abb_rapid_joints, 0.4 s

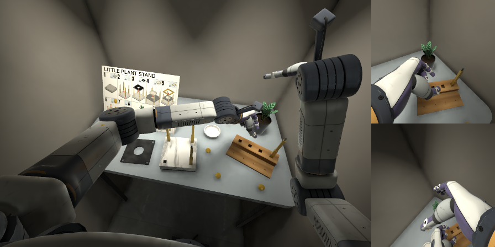R joints 45 13 -18 125 -8 -110 94, 598 -201 1232, 74 34 -57, 42 -91 0, 96, tips 15 -12 123, 21 106 124, 4 106 125, -13 107 122, -28 104 102. L joints 66 9 -81 81 51 -41 73, 569 -192 989, -19 -60 -78, -96 29 0, 19, tips 15 -23 124, 15 -71 125, 6 -44 74, -10 -40 66, -22 -39 60. Torso joints 770. Base. Camera 127 15 1479, 65 13 -75, 19 -98 0
T_ROB_R: MoveAbsJ [44.6,13.4,-18.1,125.0,-8.4,-110.1,94.0], vmax, fine, tool0;
T_ROB_R: g_MoveTo 96.0;
T_ROB_R: Set_thumb [14.9,-12.1,123.1];
T_ROB_R: Set_index [21.1,105.7,124.2];
T_ROB_R: Set_middle [4.0,106.3,125.3];
T_ROB_R: Set_ring [-12.5,106.7,121.6];
T_ROB_R: Set_little [-28.1,104.4,102.2];
T_ROB_L: MoveAbsJ [66.2,9.3,-81.3,81.1,50.7,-41.0,73.5], vmax, fine, tool0;
T_ROB_L: g_MoveTo 19.2;
T_ROB_L: Set_thumb [14.9,-23.0,124.1];
T_ROB_L: Set_index [15.3,-70.8,125.2];
T_ROB_L: Set_middle [6.4,-43.6,74.1];
T_ROB_L: Set_ring [-10.0,-40.3,65.9];
T_ROB_L: Set_little [-21.5,-39.2,59.5];
Set_torso [770.2];
Set_base [0.0,0.0,0.0];

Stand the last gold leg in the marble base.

T_ROB_R: MoveAbsJ [44.4,13.4,-18.2,125.0,-8.4,-110.0,94.0], vmax, fine, tool0;
T_ROB_R: Set_thumb [14.9,-12.0,123.1];
T_ROB_R: Set_index [21.1,105.6,124.3];
T_ROB_R: Set_ring [-12.6,106.7,121.6];
T_ROB_L: MoveAbsJ [64.1,-3.8,-84.9,62.6,57.4,-32.4,61.2], vmax, fine, tool0;
T_ROB_L: g_MoveTo 19.6;
T_ROB_L: Set_thumb [15.0,-22.2,124.0];
T_ROB_L: Set_index [15.2,-70.6,125.2];
T_ROB_L: Set_middle [6.3,-43.8,73.4];
T_ROB_L: Set_little [-21.3,-39.3,59.5];
Set_torso [771.3];
Set_base [-0.1,0.0,0.0];
